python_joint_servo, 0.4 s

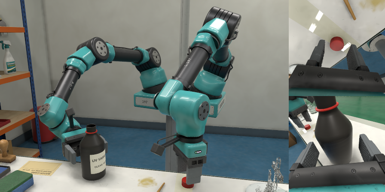R joints 2 74 54 84 56 50, 832 -19 819, 42 90 -12, 90 -43 0, 94. L joints 0 61 73 -27 49 151, 769 269 789, 1 0 -100, -73 -68 -1, 52. Camera 1363 428 1163, -87 -43 -25, -44 90 0
right.servo_j([0.041, 1.294, 0.948, 1.468, 0.970, 0.867])
right.gripper.move(0.094)
left.servo_j([0.006, 1.062, 1.267, -0.470, 0.860, 2.633])
left.gripper.move(0.052)

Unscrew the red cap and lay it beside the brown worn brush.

right.servo_j([0.106, 1.145, 1.124, 1.447, 1.018, 0.829])
left.servo_j([-0.031, 0.972, 1.253, -0.430, 0.965, 2.608])
